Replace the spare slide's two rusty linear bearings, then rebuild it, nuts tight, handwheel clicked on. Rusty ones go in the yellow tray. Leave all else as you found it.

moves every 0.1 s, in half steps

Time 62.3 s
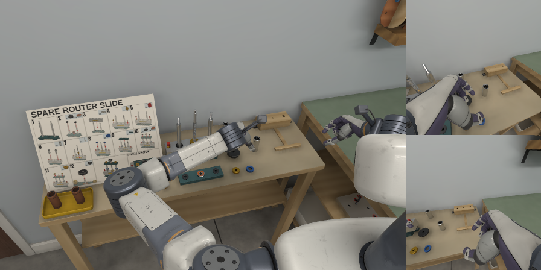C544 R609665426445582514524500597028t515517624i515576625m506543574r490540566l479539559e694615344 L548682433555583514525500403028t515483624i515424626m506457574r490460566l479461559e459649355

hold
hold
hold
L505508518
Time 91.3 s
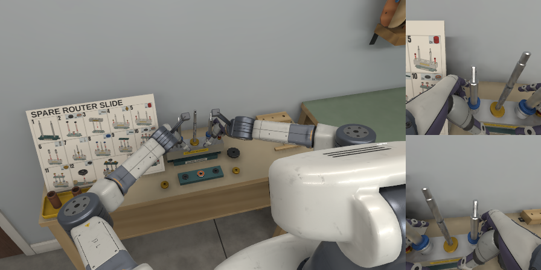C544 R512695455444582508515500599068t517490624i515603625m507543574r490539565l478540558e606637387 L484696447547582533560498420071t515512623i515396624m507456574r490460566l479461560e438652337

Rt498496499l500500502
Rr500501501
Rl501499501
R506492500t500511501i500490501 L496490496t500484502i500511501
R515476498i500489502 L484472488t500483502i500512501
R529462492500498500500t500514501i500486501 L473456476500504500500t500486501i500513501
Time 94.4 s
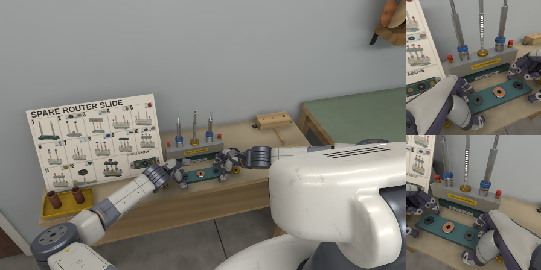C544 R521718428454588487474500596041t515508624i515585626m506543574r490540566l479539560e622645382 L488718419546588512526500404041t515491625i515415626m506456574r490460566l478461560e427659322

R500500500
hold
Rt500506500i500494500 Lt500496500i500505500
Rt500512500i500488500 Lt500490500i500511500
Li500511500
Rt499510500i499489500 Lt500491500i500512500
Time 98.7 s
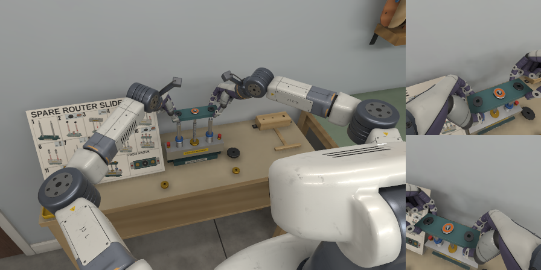C544 R514663455454588487474501597027t515517624i515574625m506545563r490543556l478542551e610618388 L481663446547588512526500403027t514483624i514426625m506455563r490457556l478458551e433633340

hold
L499498499
hold
R501500501 L500500500
R501506501 L500506500499500499500
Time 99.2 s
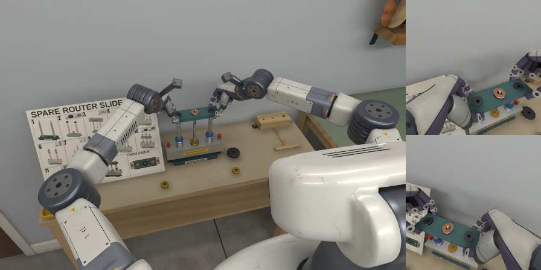C544 R514664455454588487475501597027t515517624i515574625m506545563r490543556l478542551e610618388 L481664446547588512526500403027t514483624i514426625m506455563r490457556l478458551e433633340

R500514500 L499514499
R501518499499500499500 L499520499
R503520500 L500520500
R503520500 L500518500499500499500
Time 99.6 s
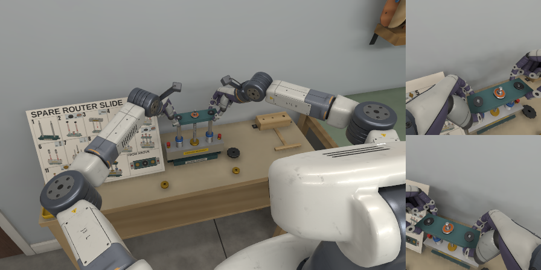C544 R514667455454588487474501597027t515517624i515574625m506545563r490543556l478542551e610619388 L481668446547587511526499403027t514483624i514426625m506455563r490457556l478458551e434635340

R503518500 L500516500
R503510500 L499510499
hold
L499498499
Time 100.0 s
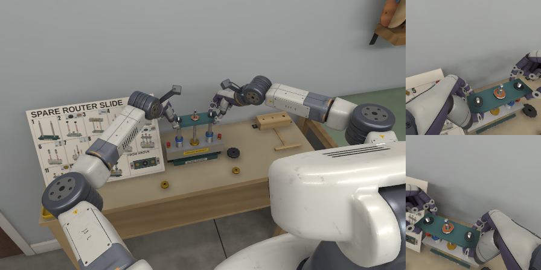C544 R515670455454588487474501597027t516517624i515574625m506545563r490543556l478542551e610621388 L481670446548587511525498403027t514483624i514426625m506455563r490457556l478458551e434636340

hold
R500498500t501517497i502483496 L500500500t500483497i503518496
Rt500506499i500494499 L500500500499498501500t500494499i501506499
R500498500500502500500t500499500i500501500 Lt500501500i500499500
Rt500497500i500503500 L501498499t500503500i499497500
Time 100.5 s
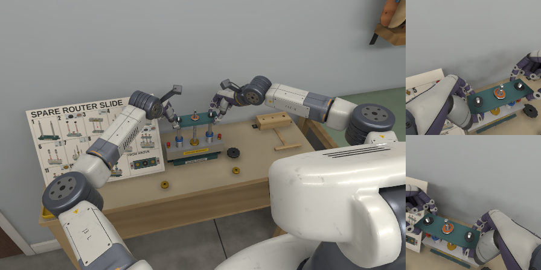C544 R515670455454588487475501597029t515516624i515575625m506545563r490543556l478542551e610621388 L481670446547588511526498404029t514484624i515425625m506455563r490457556l478458551e434636340

R503494500t500495500i500505500 L499494499t500505500i499495500
R511478502t500494500i500508500m500499505r500498504l500499502 L490478496t500506500i500492500m500501505r500501502l501502503
R521466503499498499500t500496500i500505500m500498507r500499504l501498505 L478466491500502500500t501503500i501494500m500502507r500502506l501503504
R538474494500496497500t500499500m500498507r500498507l500499504 L469476475500504503500i501497500m500501509r500501504l500501504
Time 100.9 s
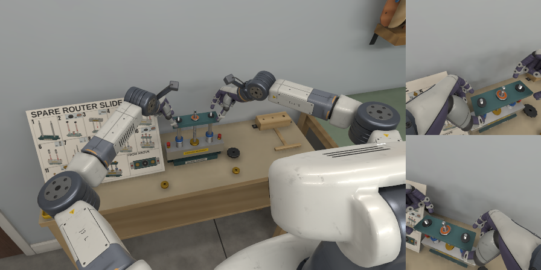C544 R518665455455588487475502597038t515510624i515583625m506543568r490541560l478540555e612619388 L478666445547588510526498403038t515490624i515417626m506457568r490459560l478460554e433635339

R550500481503496494500m500500506 L464500456500504506500l501502503e459492465
R552540466502496491500m500501505r500501503l500500502 L472538445499506510500t500499500i500501500m500499504r500500502l501502503
R545570457502494491500r500500502e552512485 L482568440499506510500l501501503
R540588453502494491500r500500502e545518487 L486588438496506510500r500500502
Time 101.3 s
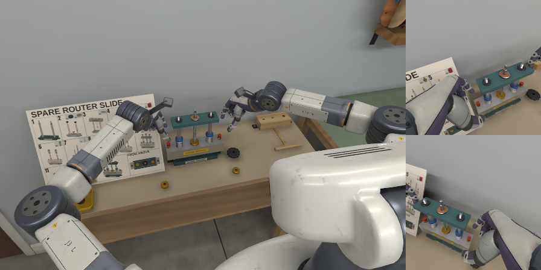C544 R528675448460591487471501596037t515511624i515583625m506543574r490541564l478540557e622620385 L473675433541591508522499403037t515489624i515418626m506456573r490459563l479462558e424636331

R542588454504494490500l501500502 L484588440499506510500m500500501r500500502
R542588454504494490500r500500502 L486588438498506511500r500500502l500500501
R540584453504494490500 L489584438499506510500r500500502l500500501
R540586453504496490500l500499501 L489582438499506510500l500500501
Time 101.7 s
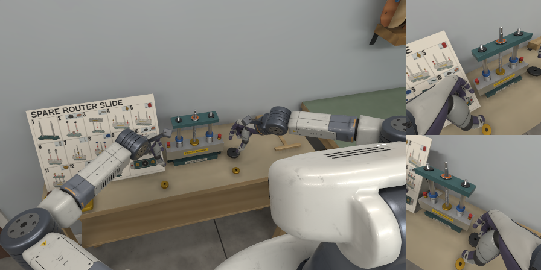C544 R537693439467594489468500595037t515511624i515583625m506543574r490541566l479540559e630625382 L470693421535594506518500402037t515489624i515418626m506456574r490459565l479461559e419643321

R538580456502496491500 L487582443499506510500r500501501
R531566466503496494500 L491566454498504509500r500501501
R522546476503496494500 L494546468497504506500e494508483
R512526487 L496526483e495500490
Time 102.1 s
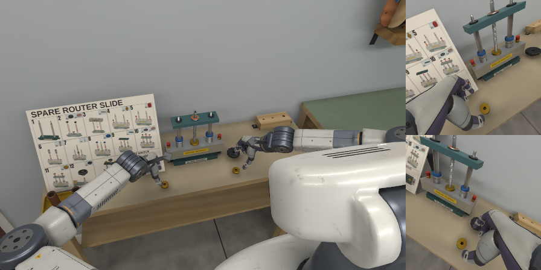C544 R543705432472595490465500594037t515511624i515583625m506543574r490541566l478539560e635631379 L468705412529595504515500401037t515489624i515418626m506456574r490460566l479461559e416647314

L498508493
hold
L500500500
hold
hold
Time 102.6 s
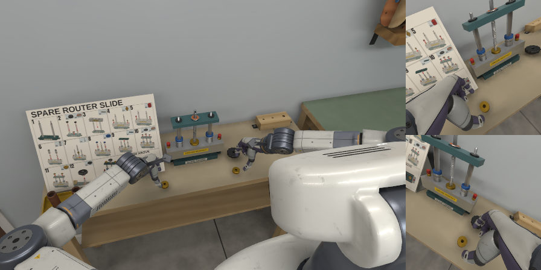C544 R543706432472596490465500594037t515511624i515583625m506543574r490541566l478539560e635631379 L468706411530595504515499401037t515489624i515418626m506456574r490460566l479461559e416647314

R494514497t499505500i500495500 L507514501t500495500i500505500
R488530495 L514530499
R484544491t500505500 L518542498t500499500i500501500
R484544494i501496500r500500499 L517544499t500494499i500506499m500500499r500500499
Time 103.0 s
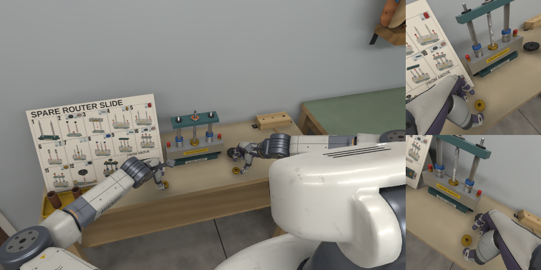C544 R541712431472595489465500594030t515515624i515578625m506543574r490541566l478539560e633634380 L471712411530595504515499401032t515485624i515421626m506456574r490460566l479461559e417650315

R490538496t501510499i501490499m500500498r500500497l501501498 L510538501t500501500i500501500m499500500r500500501
R496528499t500503500i500496500m499500500r500500499l501500500 L506530500t500493499i501509499m500500499r500500499l500500499
R500518497t500499500i500503500m500500501r500500501 L500516500t500501500i500498500m500500501r500500501l501500500
hold
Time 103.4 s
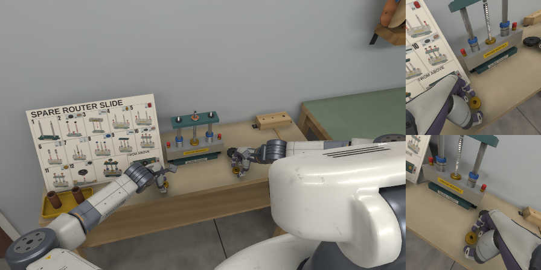C544 R540717430472595490465500594025t515519624i515575625m506543574r490540566l479539559e631638380 L472717411530595504515499401026t515482624i515426625m506456574r490460566l479461559e419653315

Ll500500501
hold
Rt500506500i500494500 Lt500494500i500505500
Rt500512500i500488500 Lt500488500i500511500
Rt500512500i500488500 Lt500488500i500511500
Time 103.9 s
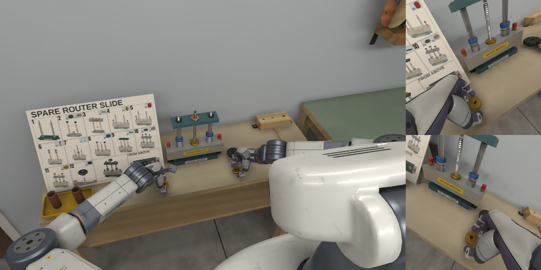C544 R540717430472595490465500594020t515522624i515572625m506543575r490541566l479539559e631638380 L472717411530595504515499401021t515478624i515427625m506456575r490460567l478461560e419653315

Rt500511500i500489500 Lt500490500i500511500
Rt500501499i500497499m500500499r500500499 Lt500501500i500502500r500500499
Rt501505498i501493498m500500497r500500498l500501498 Lt500497499i501505499m500500498r500500498l501499498
Rt501509497i502489497r500500497l501500497 L500502500t501492497i502509497m500500497r500500497
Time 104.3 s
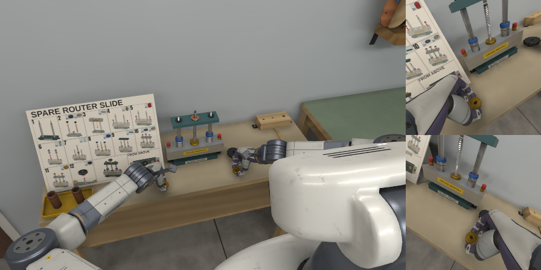C544 R540717430472596490465500594013t515526624i515566625m506544574r490541565l479539559e631638380 L472717411530595504515500401014t515474624i515433626m506456574r490460566l478461559e419653315

Rt501511497i501491497m500500497r500500497l501500497 Lt501490497m500500497r500500497l501499497
R500494500t501512497i501490497m500500497r500500497l501500497 L501496499t501489497i501510497m500500497r500500497
R500476500i501490497m500500497r500500497 L500476500t501489498m500500497r500500497l500500498
R496452502m500500497r500500497l500500498 L500452503m500500497r500500497l500500498
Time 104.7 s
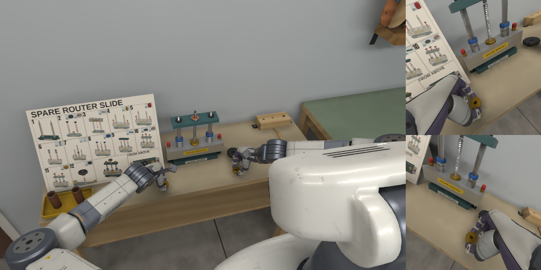C544 R540716430472595490465500594012t515528624i515565625m507544570r490540562l479539555e631637380 L472716411530595504515499401012t515472624i515434625m506456570r490460562l479460556e419652315

R487426505500496500500m500500497r500500497l500500498e502452507 L508426512501504501500m500500497r500500497l500500498e491464510
R478408510500492500500e495442512 L517408520500508500500e495456523
R471398514500490500500m500500497r500501497l500501498e489440512 L521398527500510500500m500500497r500499497l500499498e501454531
R467398513500488500500e485444511 L524396530500510500500e507456534
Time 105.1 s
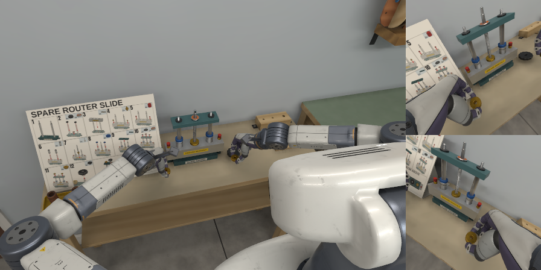C544 R536698432473595489461500592012t515528624i515565625m507544566r490540559l479540553e631627382 L474698415530595503511500401012t515472624i515434625m507456567r490460559l479460554e418644319

R465398514500488500500m500500497 L523396531500512500500m500500497r500499498l500499498
R465398514500488500500m500501498r500501499l500501499 L523398531500512500500
R465396514500488500500 L524398533500512500500m500499498r500499499l500499498
R465398517500490500500 L524398536500512500500
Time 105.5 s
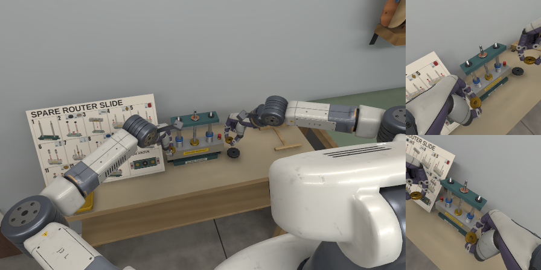C544 R530680434474596487454500589012t515528624i515565625m507544564r490541557l478541552e627617384 L478679420529596501504500400012t515472624i515434625m507456564r490459557l478459552e421636326

R462404524500490500500m500501499r499501499l500501499 L522404544500510500500
R456414536500490500500 L520414556500508500500m500500499r499499499
R452444559500492500500 L513444574500506500500e552468558
R450476576 L507474590500504500500e565478562
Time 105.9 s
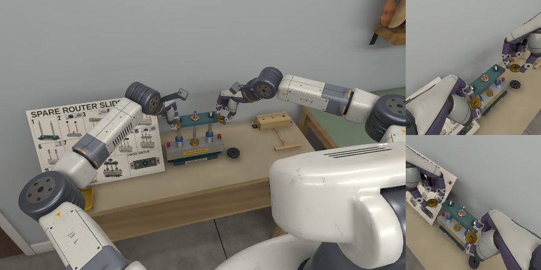C544 R520659442475596485448500585013t515528624i515565625m507546563r490542556l478542551e616612386 L483659433530596499496500400013t515472624i515434625m507455563r490458556l478458551e429628337

R458498573 L503498586e566486558
R467502557 L500502568
R483502531 L500502535
hold
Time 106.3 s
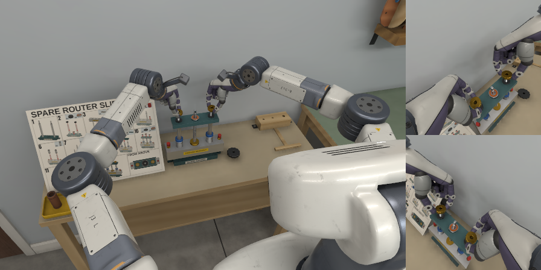C544 R513660454475595484447500585013t515528624i515565625m507546563r489542556l478542551e603614389 L484659447530595498495499400012t515472624i515434625m507455563r490458556l478458551e440626346

hold
hold
R500500503
hold
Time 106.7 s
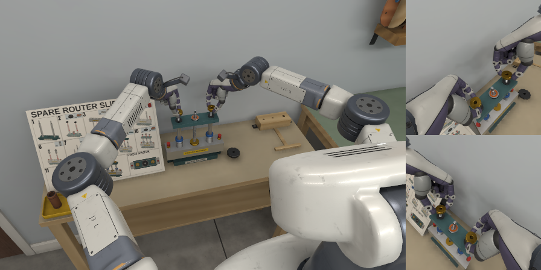C544 R513659454475596485447500585013t515528624i515565625m507546563r489542556l478542551e603614389 L484659447530596498495500400012t515472624i515434625m507455563r490458556l478458551e440626346

L500500500
L500500500
hold
hold
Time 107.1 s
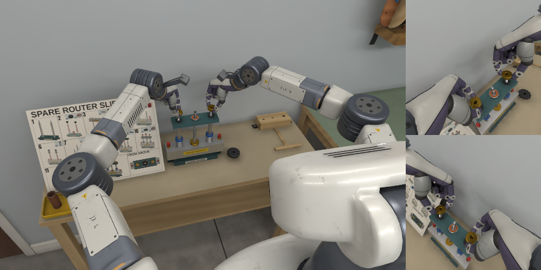C544 R513659454475596485447500585013t515528624i515565625m507546563r489542556l478542551e603614389 L483659447530596499495500400012t515472624i515434625m507455563r490458556l478458551e440627346

R500508500499500499500 L500510500
R500518500 L500518497
R499522499 L500520497
R500518500 L500516500
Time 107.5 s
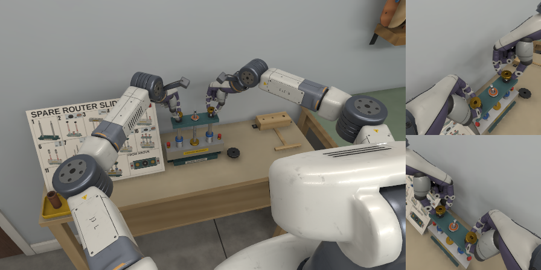C544 R513662454475596484447501585013t515528624i515565625m507546563r489542556l478542551e602615389 L484662447530596499495500400013t515472624i515434625m507455563r490458556l478458551e440628346

R500510500 L500512500
hold
hold
R500502500t500508498i501492498 Lt501492498i501507499
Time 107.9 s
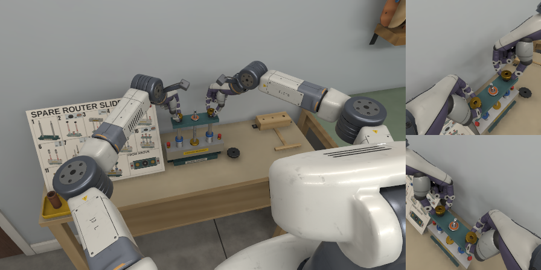C544 R513663454475596484447500585013t515528624i515566625m507546563r489542556l478542551e602616389 L483664446530596499495500400013t515472624i515435625m507455563r490458556l478458551e440629346

R500500500500502500500t500503500i500497500 L500502500500498500500t500497500i500502500
Rt500499500i500501500 L500500500t500501500i500499500
R500498500501500499500t500497500i500503500 Lt500503500i500497500
R501502496508498500500t500495500i500505500 L501504499506502505500t500505500i500495500
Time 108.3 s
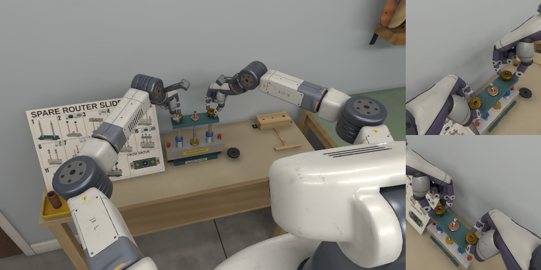C544 R513663454476596485448500585016t514525624i515568625m507546562r489542556l478542551e602616389 L484664446529596499496500400016t515475624i515432625m507455562r490458556l478458551e440629346

R503506494517498499500t500483500i500518500m500499505r500500503l501498504 L501508496513502509500t500518500i500482500m500501505r500500503l500502504
R504510493525498499500i500515500m500499506r500499504l500499503 L500508492520502513500t500516500i500485500m500501506r500501504l500501503
R502508491530498497500m500500506r500498507l501498506 L501508490525502514500t500511500m500499507r500502507l501502506
R502510489531498499500m500500506r500500504l500499503e527480495 L502510489528502517500m500500506r500501504l501500503
